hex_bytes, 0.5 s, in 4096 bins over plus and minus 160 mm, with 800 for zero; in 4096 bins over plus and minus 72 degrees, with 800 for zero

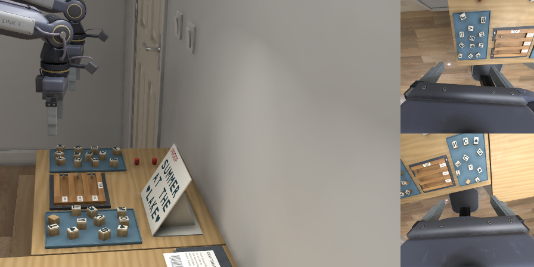R -314 514 1389, 0 100 0, 9 0 -100, 110. L -354 534 1825, 0 100 0, 9 0 -100, 110. Base. Camera 796, 3 35 94, 100 -8 0

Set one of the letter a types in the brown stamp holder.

7E780B7F68008008000007E780B7F17FF8008000009B090C7CC
